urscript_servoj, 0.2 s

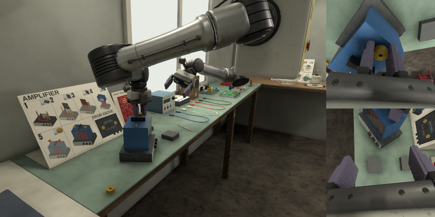R joints 34 39 -55 124 66 -53 143, 404 -30 993, 14 80 -58, 96 4 29, 94. L joints 68 37 -91 103 70 -81 -136, 481 149 909, 0 0 -100, -42 -91 0, 24. Torso joints 406. Base. Camera -113 850 1209, 53 -79 -29, -83 -56 0
servoj([0.5979, 0.6809, -0.9543, 2.1675, 1.1578, -0.9248, 2.4898]) # right
rq_move(0) # right
servoj([1.1925, 0.6442, -1.5871, 1.8038, 1.2172, -1.4090, -2.3818]) # left
rq_move(189) # left
set_torso([0.406])
set_base([0.000, 0.000, 0.0000])

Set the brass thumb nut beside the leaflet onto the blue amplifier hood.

servoj([0.5986, 0.6816, -0.9538, 2.1680, 1.1588, -0.9254, 2.4898]) # right
servoj([1.2129, 0.6426, -1.6189, 1.8009, 1.2270, -1.3870, -2.6808]) # left
rq_move(254) # left
set_base([0.000, 0.000, -0.0002])
